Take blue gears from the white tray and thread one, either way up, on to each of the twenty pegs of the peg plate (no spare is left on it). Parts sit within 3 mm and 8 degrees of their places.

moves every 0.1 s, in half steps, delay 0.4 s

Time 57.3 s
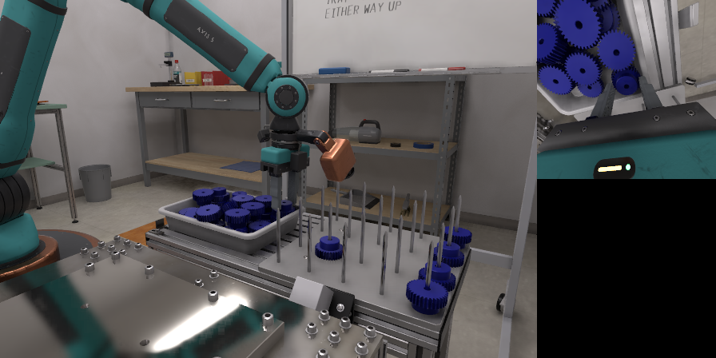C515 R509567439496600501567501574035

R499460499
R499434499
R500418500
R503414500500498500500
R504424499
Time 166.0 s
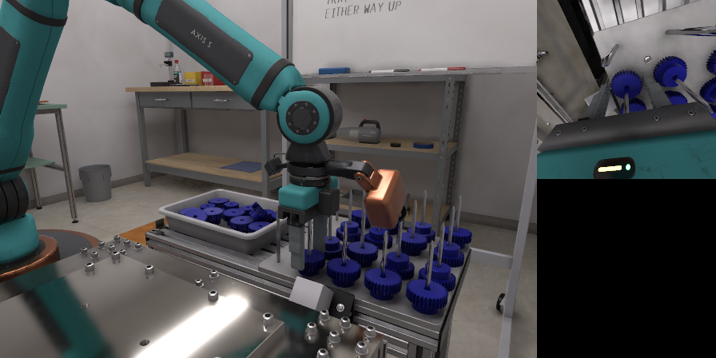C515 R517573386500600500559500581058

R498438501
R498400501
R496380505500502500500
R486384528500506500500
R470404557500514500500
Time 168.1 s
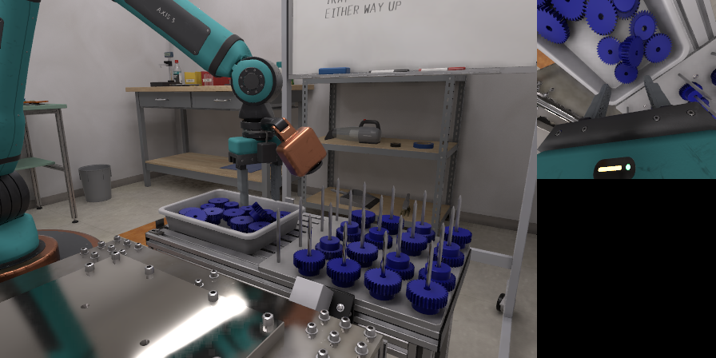C515 R496559424500600500589500545058

hold
R498498499
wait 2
R500510496500494500500
R502524492500490500500
R502546492500490500500
R500558496
R498556499
R500548500
R500536500
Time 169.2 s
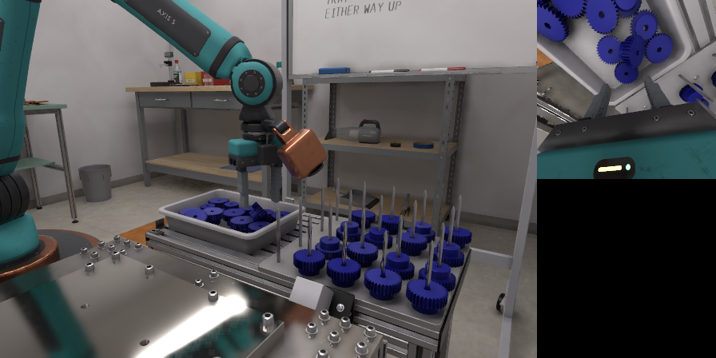C515 R497561423500600500588500547058

R500528500
R497516501
hold
hold
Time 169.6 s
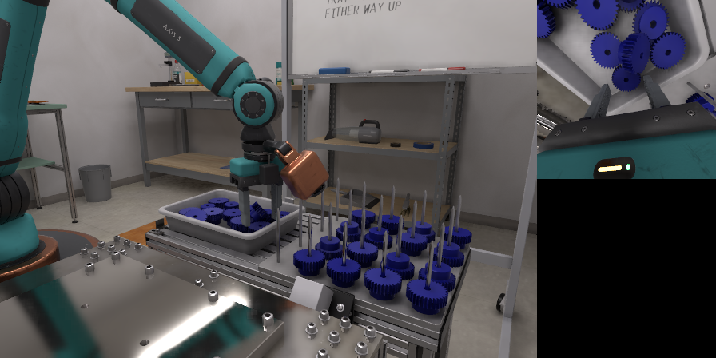C515 R497570422500600500587500550058

R500498500500500500484
hold
hold
hold
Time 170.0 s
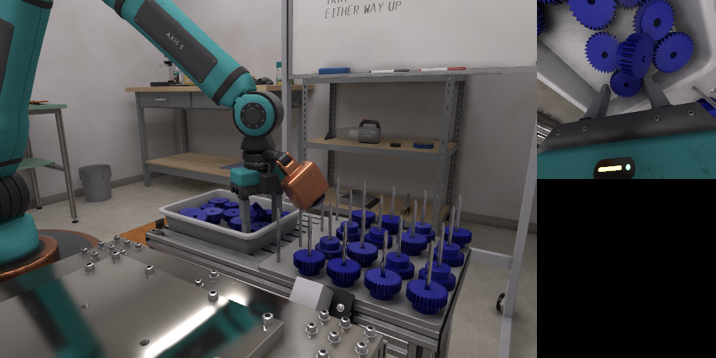C515 R497574422500600500587500550058

hold
hold
R497480501
R497460501
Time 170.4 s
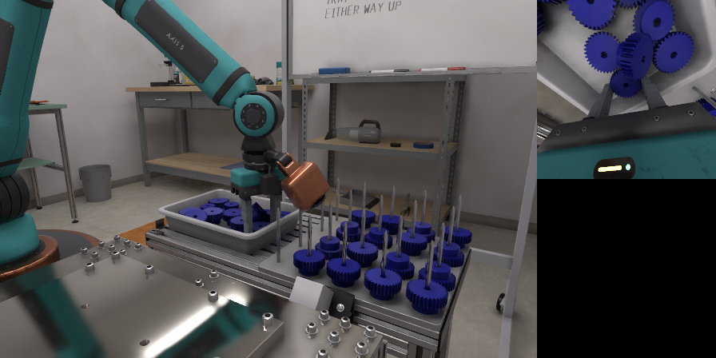C515 R497574422500600500587500550051

R497434501
R498418499
R500414500
R500424500
R499448502
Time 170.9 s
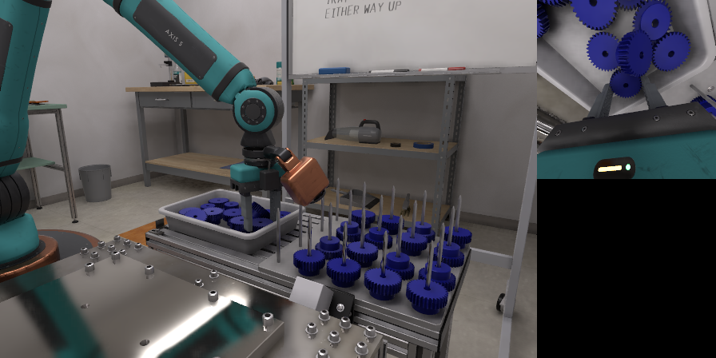C515 R497571422500600500587500550051

hold
hold
R498496499
R498496499
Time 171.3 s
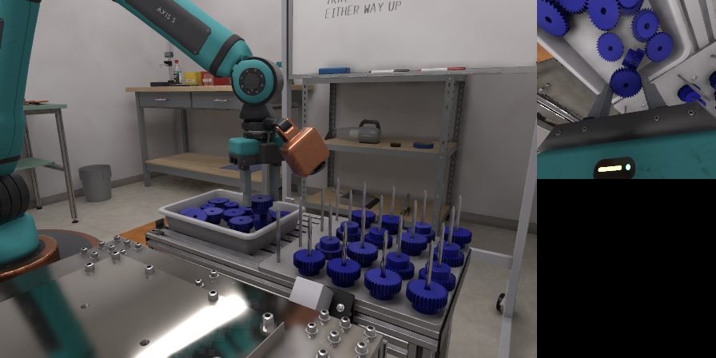C515 R497558422500600500587500550051

hold
hold
hold
hold
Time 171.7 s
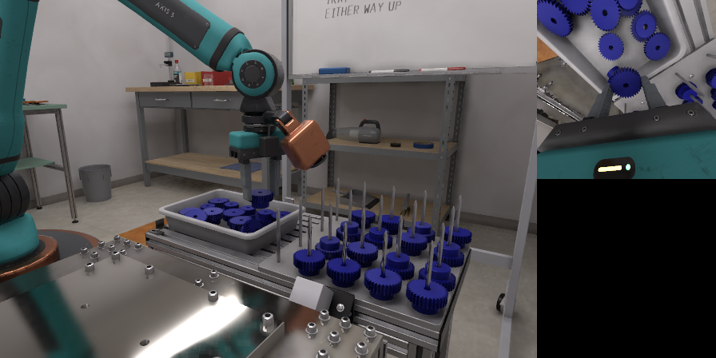C515 R497556422500600500587500550051

R505472503500494500500
R516446509500486500500
R541428521500478500500
R568430535500474500500
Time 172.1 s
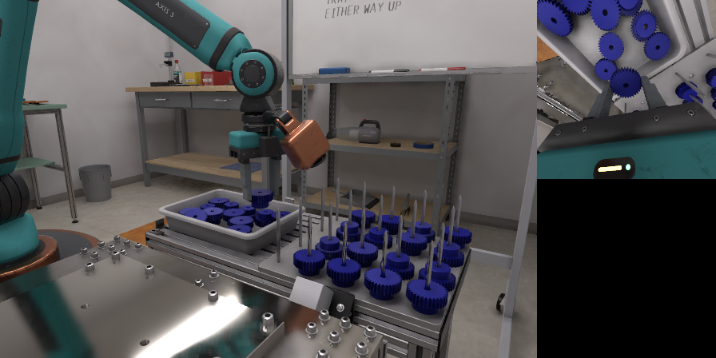C515 R497556422500600500587500550051

R593450545500472500500
R609470551500470500500
R615488554500470500500
R615496556501470498500
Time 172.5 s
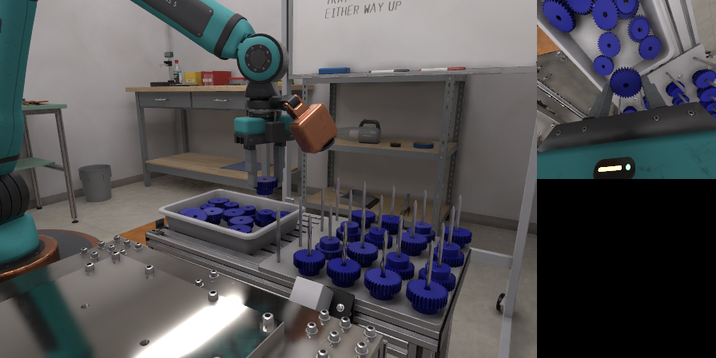C515 R501548424500600500582500557051

R614500557501470499500
R610500555501472499500
R594500547501480499500
R573500535502488499500
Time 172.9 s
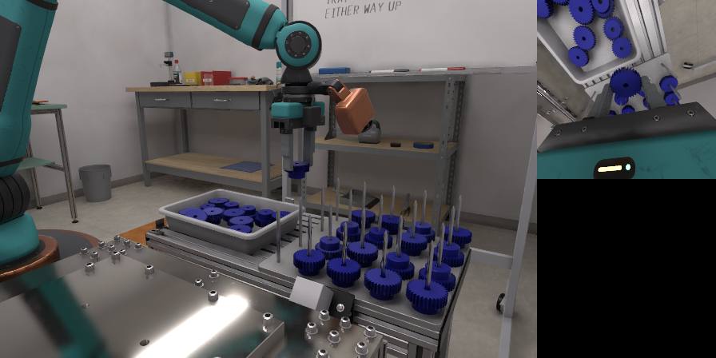C515 R519544433499600499572501570051

R543500522502494499500
R520498510
hold
hold
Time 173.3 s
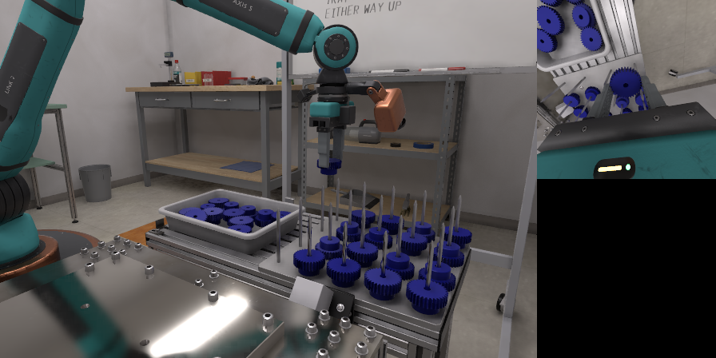C515 R536544441499600500561501580051

hold
hold
hold
R498506497
R496516495
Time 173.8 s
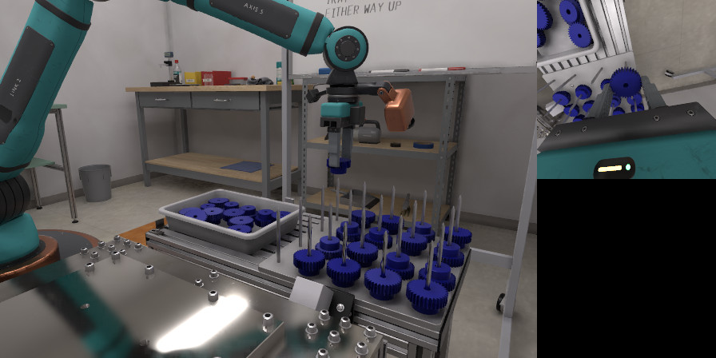C515 R540545443500600500559500581051

R496526495
R498530497
R499538498
R499550498
R497570500
R497586500
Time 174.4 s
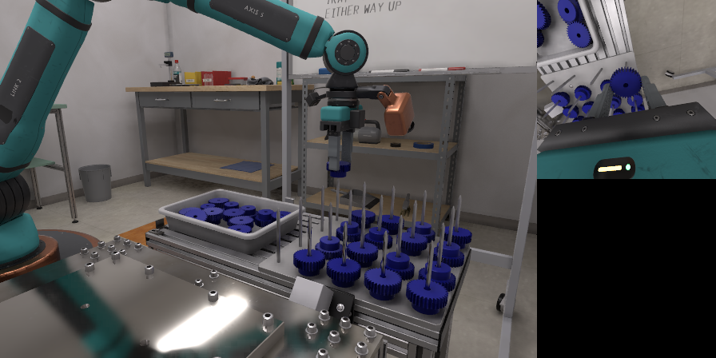C515 R540547443500600500559500581051

R497590500
R497580500
R497562500
R497544500500500500515
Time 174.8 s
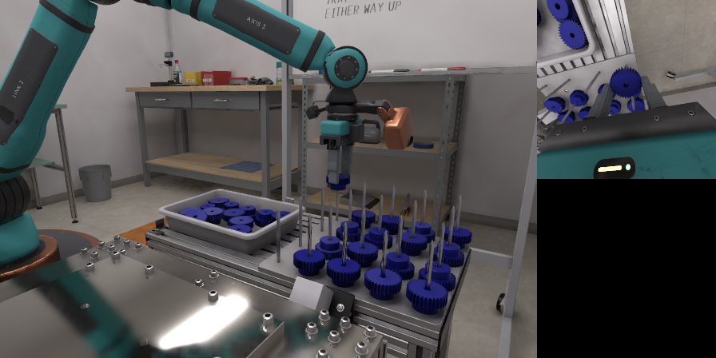C515 R540555443500600500559500581051

R499522498500500500508
hold
hold
hold
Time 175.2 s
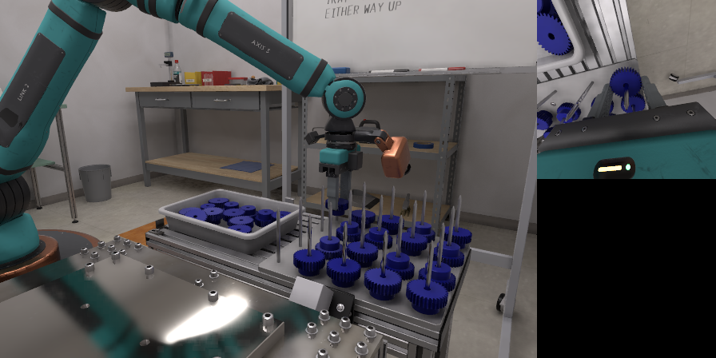C515 R540570443500600500559500581051

R497498500
hold
hold
hold
R499468498
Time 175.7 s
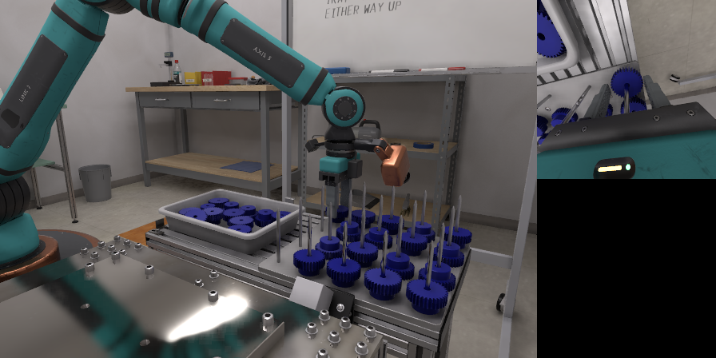C515 R540573443500600500559500581059

R499436498
R499396498
R497376500
R483374497500498500500
R466386495500496500500
R446416490505484496500
